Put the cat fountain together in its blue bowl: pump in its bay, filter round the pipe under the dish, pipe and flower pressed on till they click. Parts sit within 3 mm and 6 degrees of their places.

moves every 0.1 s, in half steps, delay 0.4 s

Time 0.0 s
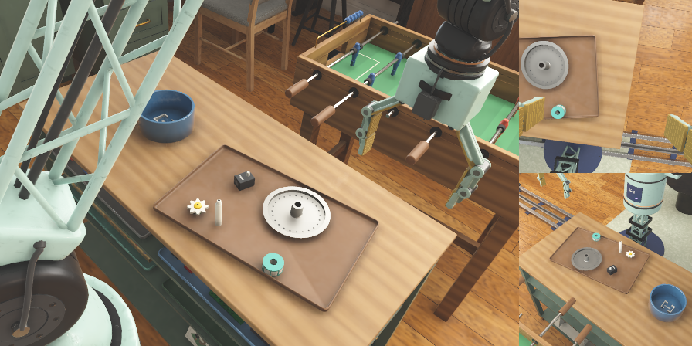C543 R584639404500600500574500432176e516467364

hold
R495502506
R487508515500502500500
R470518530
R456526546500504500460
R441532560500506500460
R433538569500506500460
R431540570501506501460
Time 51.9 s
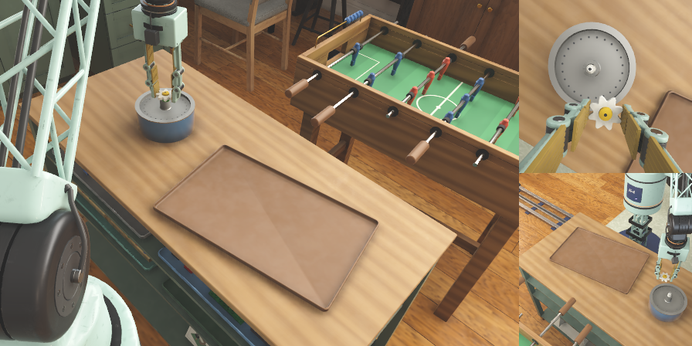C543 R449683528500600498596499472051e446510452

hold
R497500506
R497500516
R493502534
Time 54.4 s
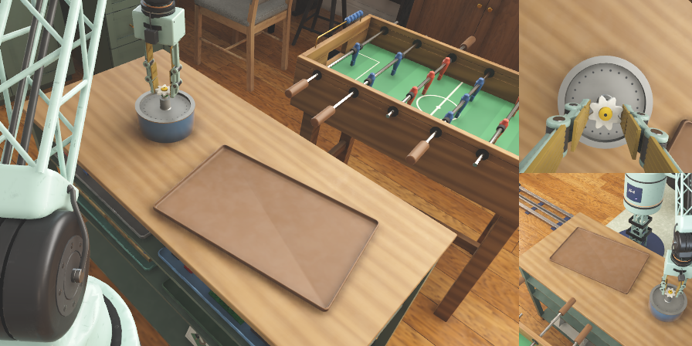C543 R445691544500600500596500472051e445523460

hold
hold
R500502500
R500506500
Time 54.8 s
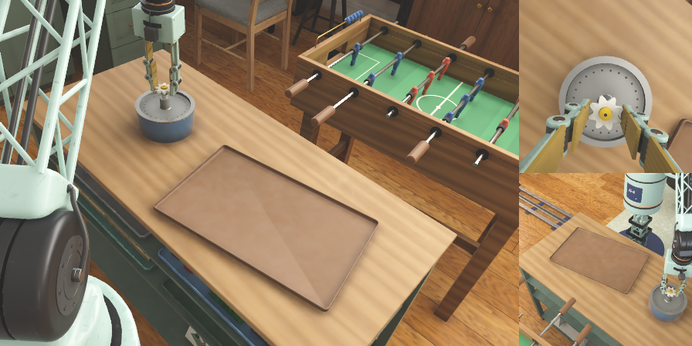C543 R445690544500600500596500472051e445522460

R500508500
R500508500500500500520
R500506500
hold
hold
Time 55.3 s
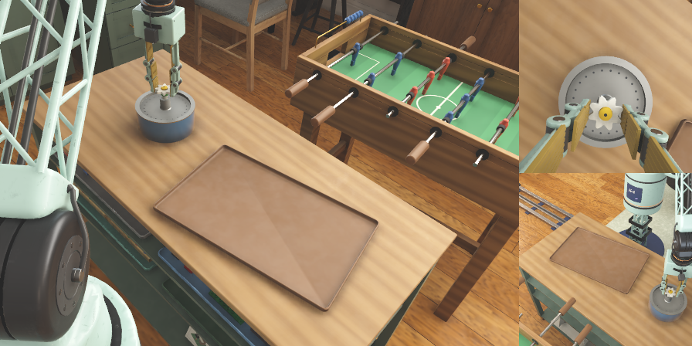C543 R445691544500600500596500472051e445523460

hold
hold
R500498500
R500486500
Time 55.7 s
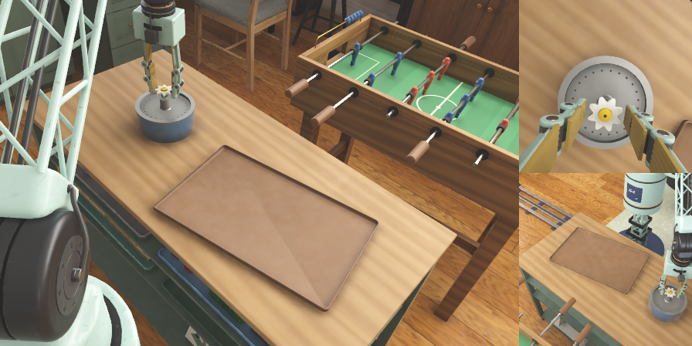C543 R445692544500600500596500472071e445524461

R500468500500500500539
R500442500
R500420500
R500406500
R500410500
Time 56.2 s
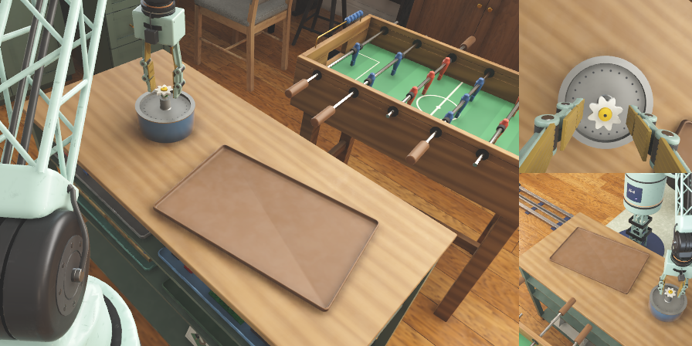C543 R445688544500600500596500472071e445521459

R499436501
R499462501
R500486500
hold
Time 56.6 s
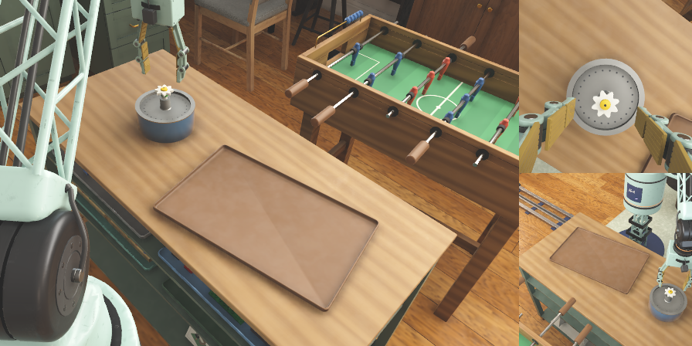C543 R445670544500600501596500472110e445510452

hold
hold
hold
hold
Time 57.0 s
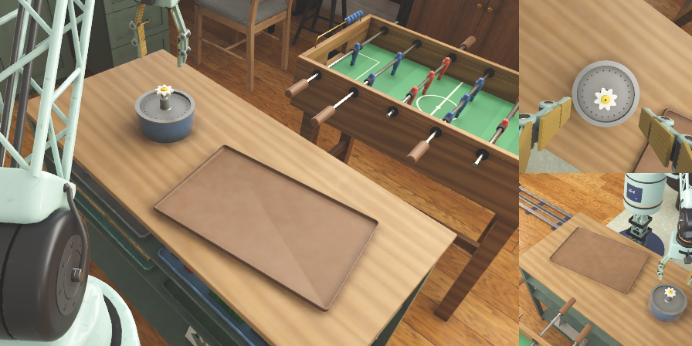C543 R445664544500600500596500472110e444508450

hold
hold
hold
hold
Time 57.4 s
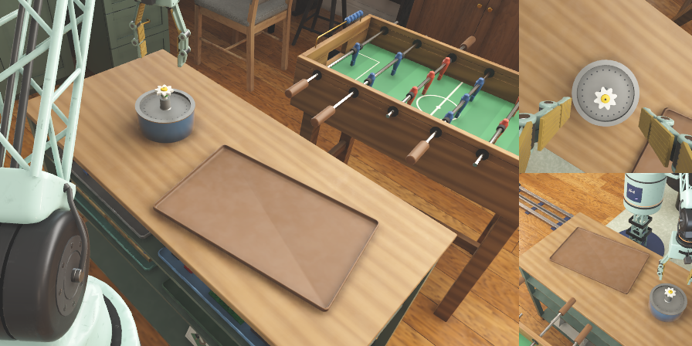C543 R445664544500600500596500472110e444508450

hold
hold
hold
hold
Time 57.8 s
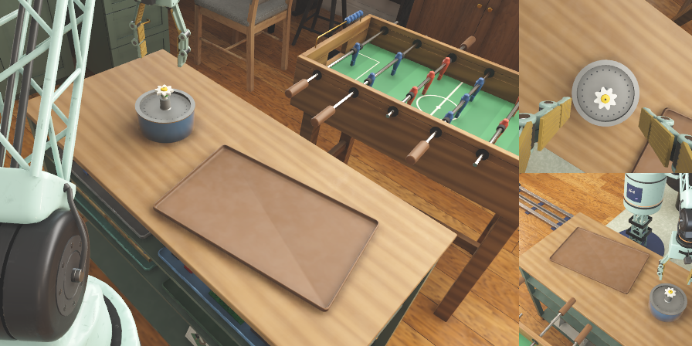C543 R445664544500600500596500472110e444508450

hold
hold
hold
hold
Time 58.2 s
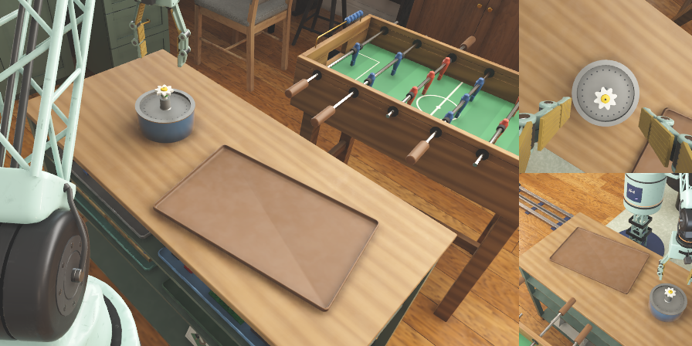C543 R445664544500600500596500472110e444508450

done
